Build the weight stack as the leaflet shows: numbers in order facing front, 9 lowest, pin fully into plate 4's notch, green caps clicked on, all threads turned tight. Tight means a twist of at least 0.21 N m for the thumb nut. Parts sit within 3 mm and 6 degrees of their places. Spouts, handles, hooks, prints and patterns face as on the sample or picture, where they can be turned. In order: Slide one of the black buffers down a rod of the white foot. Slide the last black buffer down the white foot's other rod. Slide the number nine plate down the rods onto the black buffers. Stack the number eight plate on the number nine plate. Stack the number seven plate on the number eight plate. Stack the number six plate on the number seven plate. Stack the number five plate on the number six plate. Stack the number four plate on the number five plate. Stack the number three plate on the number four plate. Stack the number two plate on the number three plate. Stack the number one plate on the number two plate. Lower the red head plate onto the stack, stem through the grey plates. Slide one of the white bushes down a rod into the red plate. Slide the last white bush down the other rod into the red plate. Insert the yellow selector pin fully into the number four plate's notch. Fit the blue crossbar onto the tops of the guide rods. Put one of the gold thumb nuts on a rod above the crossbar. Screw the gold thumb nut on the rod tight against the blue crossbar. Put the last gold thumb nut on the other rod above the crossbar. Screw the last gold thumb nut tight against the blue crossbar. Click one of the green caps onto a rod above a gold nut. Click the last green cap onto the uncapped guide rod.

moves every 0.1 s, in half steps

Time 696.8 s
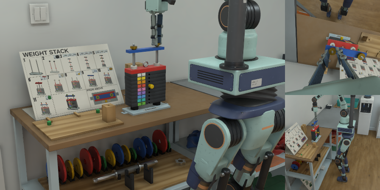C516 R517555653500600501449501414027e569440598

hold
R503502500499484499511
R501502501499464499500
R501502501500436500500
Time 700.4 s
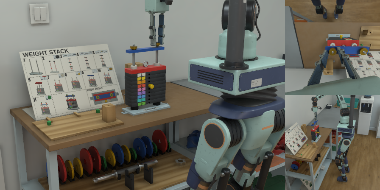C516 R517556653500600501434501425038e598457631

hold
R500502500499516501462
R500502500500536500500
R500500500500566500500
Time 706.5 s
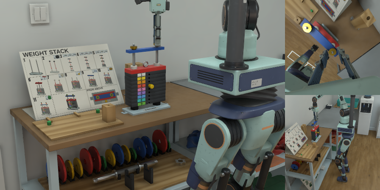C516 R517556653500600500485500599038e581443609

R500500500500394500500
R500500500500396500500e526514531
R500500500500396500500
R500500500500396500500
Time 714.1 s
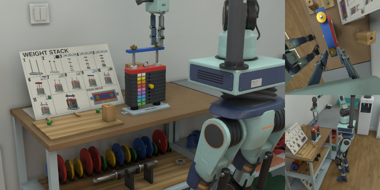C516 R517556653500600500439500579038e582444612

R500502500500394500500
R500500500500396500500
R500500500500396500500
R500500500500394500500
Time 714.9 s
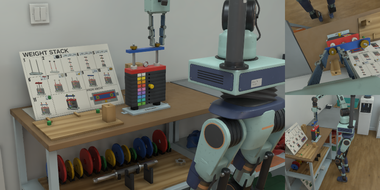C516 R517556653500600501422500438038e595454627

R500502500500442500500
R500500500500480500500
hold
hold
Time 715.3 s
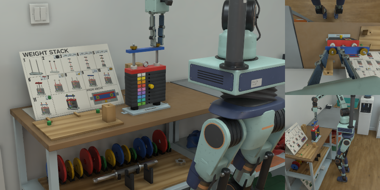C516 R517556653500600501433500425038e597457630

R500500500500516500462
R500500500500536500500
R500500500500566500500
R501500501500592500500
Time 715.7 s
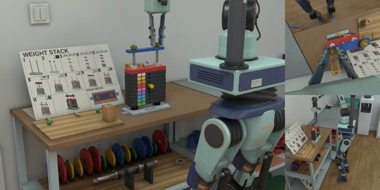C516 R517556653500600500411500455029e595454627

R501500501500602500500
R501500501500604500500
R500500500500606497500
R500500500500604497500
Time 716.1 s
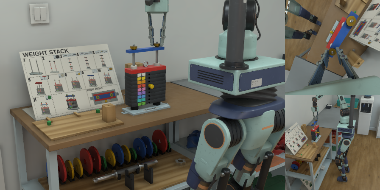C516 R517556653500600500405500532029e588447618

R501500501501604499500
R501500501500604500500e477486472
R501500501500604500500
R500500500500604500500
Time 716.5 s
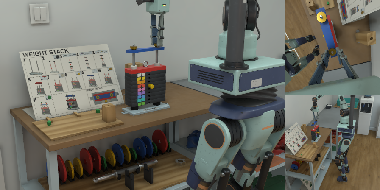C516 R517556653499600500456500590029e583444612

R500500500500604497500
R500500500499606499500
R500500500500604500500
R500500500500604500500
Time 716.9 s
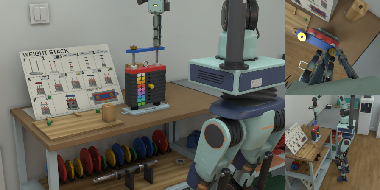C516 R517556653499600500533500594029e578442607

R500500500499602499500e489496491
R500500500499604499500
R500500500500604500500
R500500500500604500500
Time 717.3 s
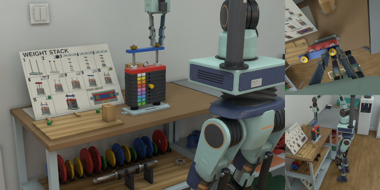C516 R517556653499600500590500544029e575441604

R500500500500606500500
R500500500500606500500
R500500500500606500500
R500500500500604500500
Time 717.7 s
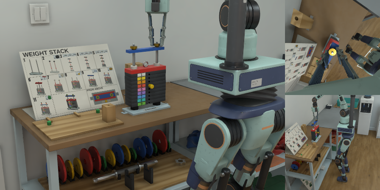C516 R517557653499600501594501466029e572440601

R500500500500604500500
R500500500500604500500e496500496
R500500500500604500500
R500500500500606500500
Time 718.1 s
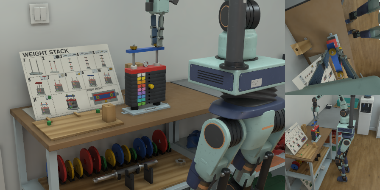C516 R517557653499600501542501409029e571440600

R500500500500604500500
R501500501500604500500
R500500503500606500500
R500500503500598500500
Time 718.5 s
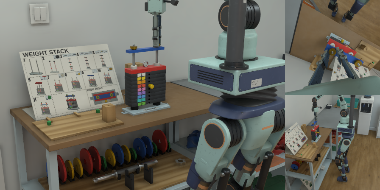C516 R517557653500600501465501407029e569440598

R501500501500560500500
R501500501500520500500
hold
hold
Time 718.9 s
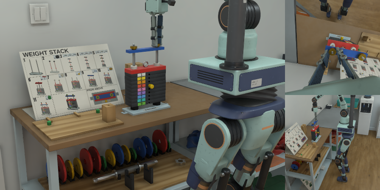C516 R517557653500600501449501414029e568440598

R501500501500484500510
R500500503500464500509
R500500500500434500500
R499500499500410500500
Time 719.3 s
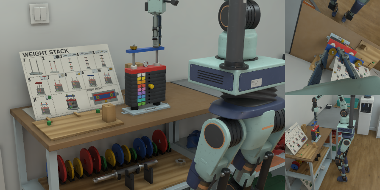C516 R517557653500600501483501401038e568440598

R499500499500398500500e512502510
R499500499500398500500
R500500500500396500500
R500500500500396500500
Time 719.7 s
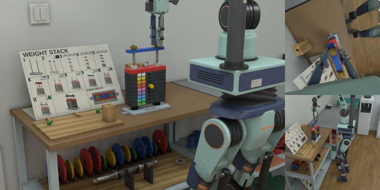C516 R517557653499600501557501418038e571440600

R500500500500398500500
R500500500500396500500
R501500499500396500500
R501500499500398500500
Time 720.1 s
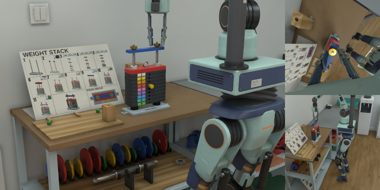C516 R517557653499600501598501482038e572440601

R500500500500398500500e514502515
R500500500500396500500
R501500501500398500500
R500500500500398500500
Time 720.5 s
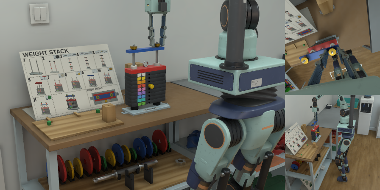C516 R517557653499600500582501557038e575441604

R500500500500398500500
R500500500500398500500e516506518
R500500500500396500500
R501500501500398500500
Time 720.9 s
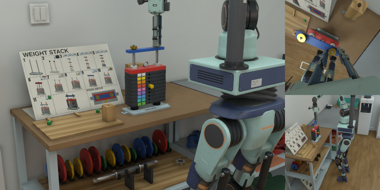C516 R517556653499600500518500598038e578442607

R500500500500398500500
R500502500500396500500
R500500500500396500500e523510525
R500500500500398500500
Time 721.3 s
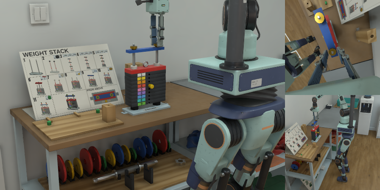C516 R517556653500600500444500583038e582444612

R500500500500396500500
R500500500500398500500
R500500500500398500500
R500502500500398500500e531524537
